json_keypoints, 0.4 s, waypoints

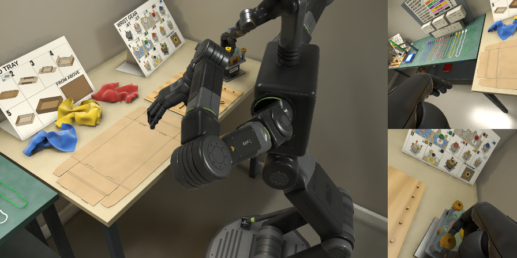R 290 -576 153, 0 0 -100, 82 -57 0, 11, tips 15 28 124, 16 65 126, 6 45 63, -10 43 56, -22 42 51. L 276 239 387, 0 1 -100, -94 -34 0, 96, tips 15 12 123, 21 -106 124, 4 -106 125, -13 -107 122, -28 -104 102. Base. Camera -34 1056 1069, 23 -74 -64, -96 -27 -3
{"right": {"points": [289.9, -575.4, 273.5, 277.0, -566.7, 153.5, 302.8, -584.5, 153.5], "thumb": [15.4, 28.4, 124.2], "index": [15.6, 64.7, 125.5], "middle": [6.3, 44.7, 63.1], "ring": [-10.0, 42.9, 55.9], "little": [-21.8, 41.9, 50.7]}, "left": {"points": [276.2, 238.7, 507.0, 221.7, 219.5, 386.9, 330.7, 259.2, 387.1], "thumb": [15.0, 12.0, 123.1], "index": [21.1, -105.6, 124.2], "middle": [4.0, -106.2, 125.3], "ring": [-12.5, -106.9, 121.5], "little": [-28.1, -104.4, 102.2]}, "base": [0.0, 0.0, 0.000]}

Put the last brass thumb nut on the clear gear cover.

{"right": {"points": [287.4, -577.6, 267.3, 280.9, -570.2, 147.3, 297.3, -581.7, 147.4], "thumb": [16.9, 43.2, 120.1], "index": [17.1, 51.3, 121.8], "middle": [6.3, 44.7, 63.0], "ring": [-10.2, 43.2, 55.8], "little": [-21.5, 41.9, 50.6]}, "left": {"points": [276.4, 238.8, 506.9, 221.8, 219.6, 386.9, 330.8, 259.3, 387.0]}}
